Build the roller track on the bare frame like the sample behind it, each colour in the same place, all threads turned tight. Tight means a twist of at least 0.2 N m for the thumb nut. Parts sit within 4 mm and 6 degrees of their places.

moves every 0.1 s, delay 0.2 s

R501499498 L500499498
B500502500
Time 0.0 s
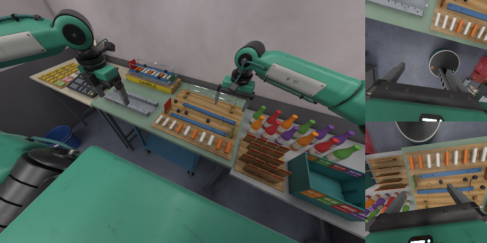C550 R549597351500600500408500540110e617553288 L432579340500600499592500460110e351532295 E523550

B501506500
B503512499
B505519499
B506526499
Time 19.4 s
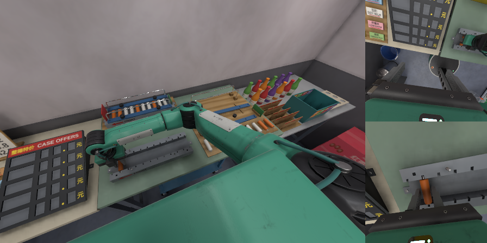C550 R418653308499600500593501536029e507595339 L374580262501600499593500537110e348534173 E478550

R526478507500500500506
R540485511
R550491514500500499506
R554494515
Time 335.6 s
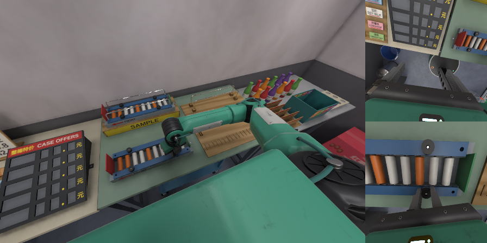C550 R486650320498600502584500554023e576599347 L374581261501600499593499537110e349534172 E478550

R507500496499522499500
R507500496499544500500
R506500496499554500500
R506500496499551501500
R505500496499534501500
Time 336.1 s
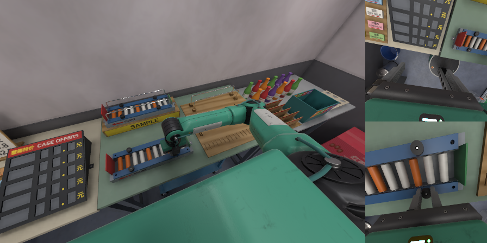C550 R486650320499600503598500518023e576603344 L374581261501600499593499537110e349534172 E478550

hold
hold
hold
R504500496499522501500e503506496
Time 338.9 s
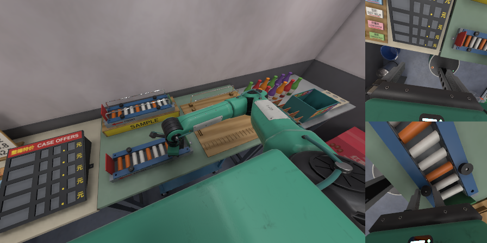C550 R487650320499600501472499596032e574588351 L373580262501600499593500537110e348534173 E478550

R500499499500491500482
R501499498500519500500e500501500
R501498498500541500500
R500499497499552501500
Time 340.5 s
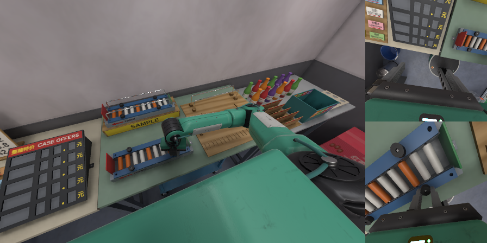C550 R486650319499600500599501485023e576606344 L374580262501600499593499537110e349533173 E478550

hold
R505500505501503500510
R505500505501503500509
hold
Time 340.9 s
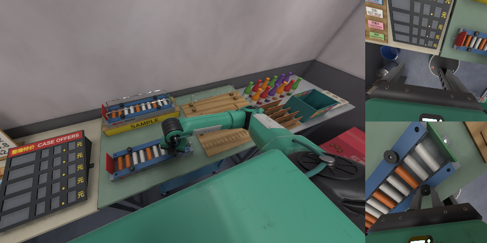C550 R486650319499600500598501481024e576606343 L374580262501600499593499537110e349533173 E478550

R503500501501501500500
R502499500
R502494500
R502486501
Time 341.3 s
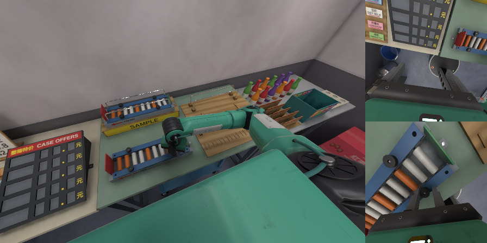C550 R486650320499600501598501479032e576606343 L373580262501600499593500537110e348534173 E478550

R505476506501497500500
R510472512501492500497
R517476521500487500500
R521484528500483500500e528474503
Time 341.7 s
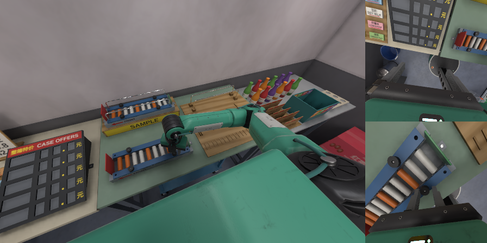C550 R488643322500600502598501482030e578602345 L373580262501600499593500537110e348534173 E478550

R523488533500481500500
R523490533500481500500
R523491532500481500500
R523491532500481500500
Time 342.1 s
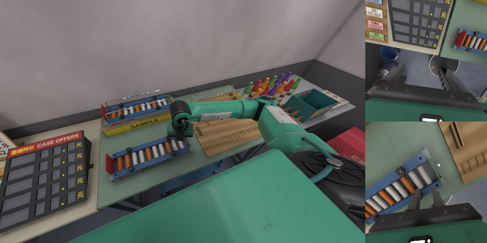C550 R496636334499600502600501507029e589592345 L373580262501600499593500537110e348534173 E478550

R524491532500480500500
R524492532500480500500
R523492532500481500500
R523493532501481500500
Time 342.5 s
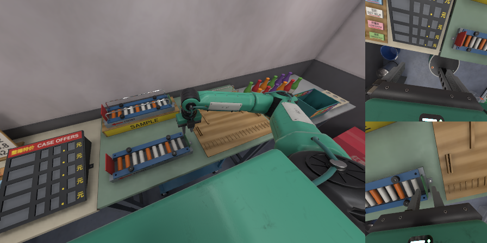C550 R506633347499600501594501535029e600585342 L373580262501600499593500537110e348534173 E478550

R523493532501480500500
R523494532500480500500
R523494532500481500500
R523495531500481500500
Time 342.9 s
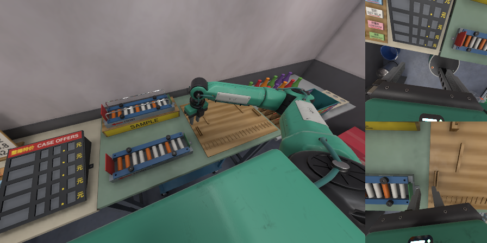C550 R515630361499600501580500560029e607580339 L373580262501600499593500537110e348534173 E478550

R523496532501480499500
R523496532501480499500
R523496532500481500500
R523496532500481500500
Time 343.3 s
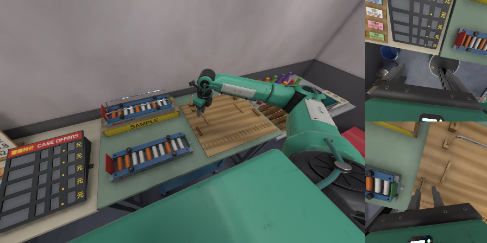C550 R524628375499600501560500580029e611577337 L373580262501600499593500537110e348534173 E478550

R523498532501480500500
R523498532501480500500
R523498532500481500500
R522498530500481500500
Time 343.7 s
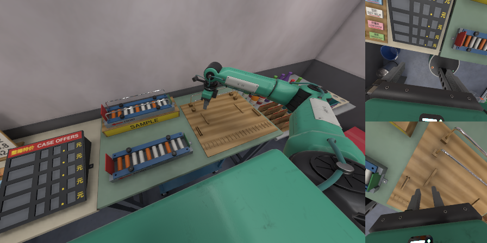C550 R534628389499600501536500593029e612575337 L373580262501600499593500537110e348534172 E478550

R518499526501484500500
R516500522501487500500
R516500522501486499500
R518501524500484499500
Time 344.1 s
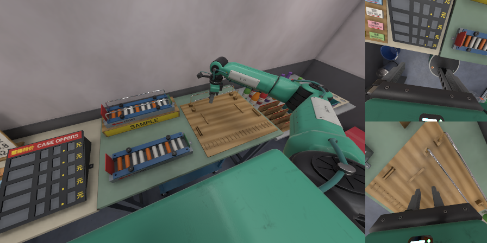C550 R542627401499600500511500599029e611575337 L373580262501600499593500537110e348534172 E478550

R520501528500483500500
R522501531500482500500
R522501531501481500500
R520502529501482499500
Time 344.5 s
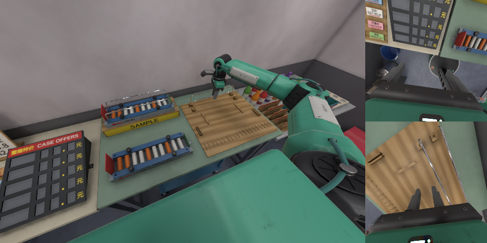C550 R550628412499600500488500599029e608574340 L373580262501600499593500537110e348534172 E478550

R516502522501486499500
R511501514501491500500
R505499506
R502498501500499500500
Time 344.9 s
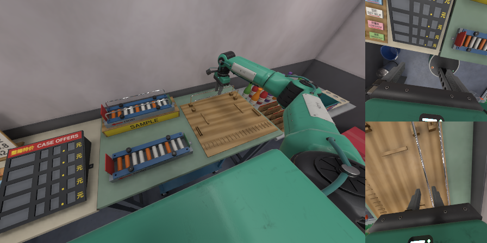C550 R558629423500600500466500594029e604574342 L373580261501600499593500537110e348534172 E478550

hold
hold
R500500499
hold
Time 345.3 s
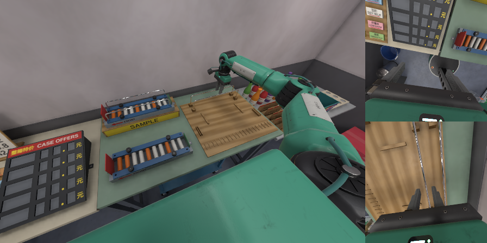C550 R559629424500600500464500593029e604574342 L373580261501600499593500537110e348534172 E478550

hold
R499499499
hold
hold
hold
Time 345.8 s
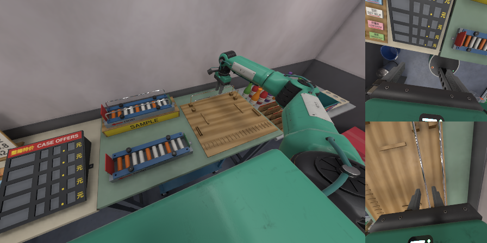C550 R558629424500600500464500593029e604574342 L373580261501600499593500537110e348534172 E478550

R501504499
R501509498
R501515498
R501517498e498503501
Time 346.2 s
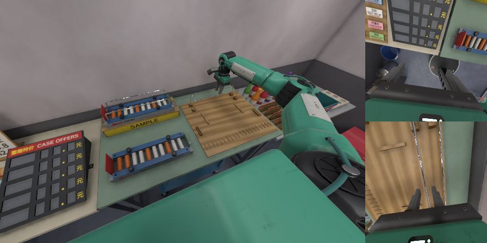C550 R558631424500600500464500593029e604575342 L373580261501600499593500537110e348534172 E478550

R500516499
R501511499
R500505499
hold
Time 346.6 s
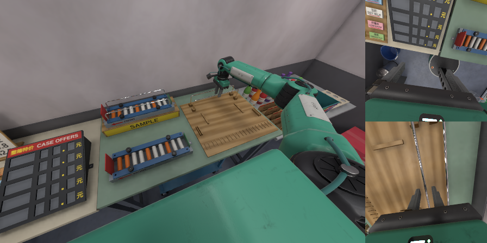C550 R558637424500600500464500593029e603576342 L373580261501600499593500537110e348534172 E478550

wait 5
R501498498
hold
hold
hold
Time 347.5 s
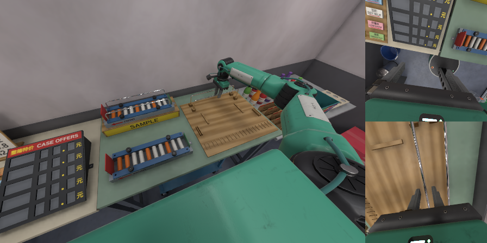C550 R558638424500600500464500593029e604576342 L373580261501600499593500537110e348534172 E478550

R500499500500500500471
hold
hold
hold
hold
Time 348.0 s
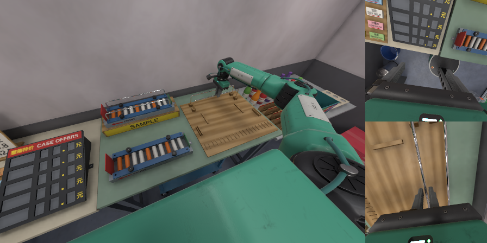C550 R558638424500600500464500593005e603576342 L373580261501600499593500537110e348534172 E478550

hold
R501496499
R500489499
R499479498
R497468495
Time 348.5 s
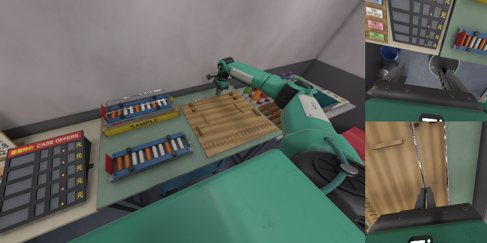C550 R558636424500600500464500593005e604575342 L373580261501600499593500537110e348534172 E478550

R490466487
R479474474
R470484464501500500500
R466488458
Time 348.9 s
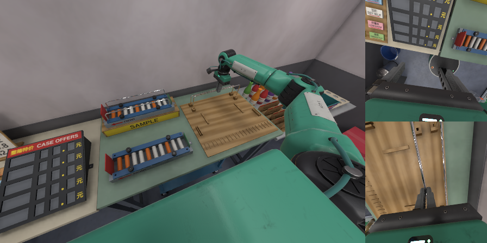C550 R554624419500600501464499593005e606572341 L373580261501600499593500537110e348534172 E478550

R463490456
R462491455
R463492455
R463493455500500501500
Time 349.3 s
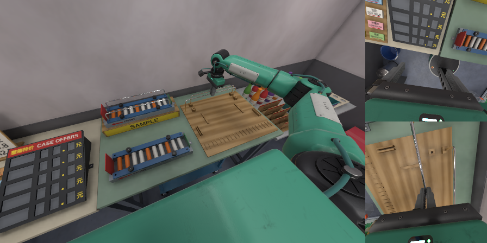C550 R539620401500600502464498593005e609571339 L373580261501600499593500537110e348534172 E478550

R463494455
R463494455
R462495455
R462496456e481503511
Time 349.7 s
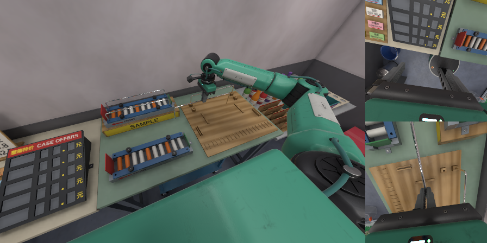C550 R523618383499600502464498593005e607573341 L373580261501600499593500537110e348534172 E478550

R464497458e481503511
R468497460e479503511
R473498466e480504510
R479498474500499501500
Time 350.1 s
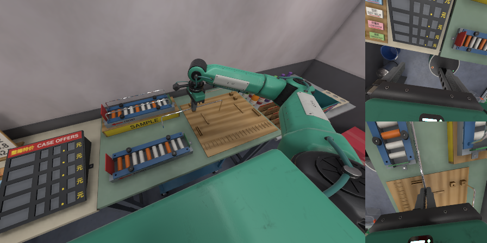C550 R508617366500600502464498593005e599574345 L373580262501600499593500537110e348534172 E478550

R481499476
R477499471
R471500464501500500500
R466500459
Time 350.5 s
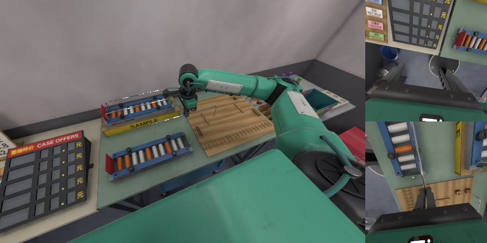C550 R498617354499600502464498593005e591576349 L373580261501600499593500537110e348534172 E478550

R464501457
R463502456
R464503456e452505509
R464503456500500501500e452492509
